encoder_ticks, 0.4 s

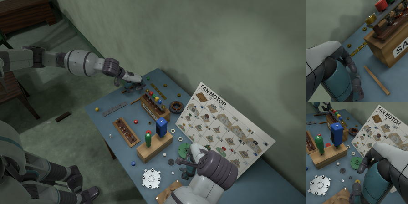R joints 24 53 -5 108 78 -91 -10, 535 -384 228, -30 7 -95, 76 62 -20, 15, tips 24 33 133, 26 83 135, 8 54 93. L joints 39 49 -51 108 30 -61 41, 635 216 52, 0 1 -100, -98 19 0, 8, tips 24 -38 133, 26 -78 136, 9 -54 93. Torso joints 562. Base. Camera 286 -554 999, 32 53 -79, 84 -55 -2
2323,2649,1996,3280,2935,1009,1933,15,24,33,133,26,83,135,8,54,93,2488,2607,1467,3279,2387,1359,2519,8,24,-38,133,26,-78,136,9,-54,93,562,0,0,2048

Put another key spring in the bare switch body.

2323,2649,1998,3281,2936,1010,1933,15,24,32,133,26,83,135,9,54,93,2494,2590,1457,3213,2389,1409,2493,8,25,-38,133,26,-78,135,9,-54,93,562,0,0,2048
